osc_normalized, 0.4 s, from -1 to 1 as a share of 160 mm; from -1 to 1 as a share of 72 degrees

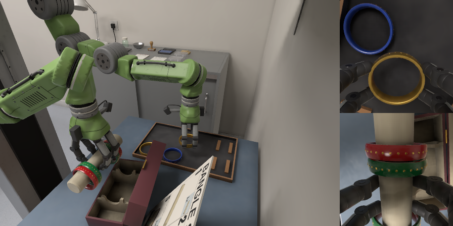R 442 -120 140, 0 0 -100, 100 2 0, 32, tips 18 -24 146, 18 24 145, -18 24 145, -18 -24 146. L 624 147 53, 1 -4 -100, -32 95 -5, 57, tips 19 37 146, 18 -36 146, -18 -35 146, -18 35 146. Base. Camera 770 -428 536, -30 79 -53, 94 35 -1

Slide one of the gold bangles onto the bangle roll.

[-0.002, -0.001, 0.001, 0.000, 0.000, 0.000, 0.72, 0.000, 0.000, 0.000, 0.000, 0.000, 0.000, 0.000, 0.000, 0.000, 0.000, 0.000, 0.000, -0.232, -0.140, 0.127, -0.207, -0.035, -0.032, 0.34, 0.000, 0.007, 0.001, 0.000, -0.014, 0.001, 0.000, -0.008, 0.001, 0.000, 0.015, 0.002, 0.000, 0.000, 0.000]
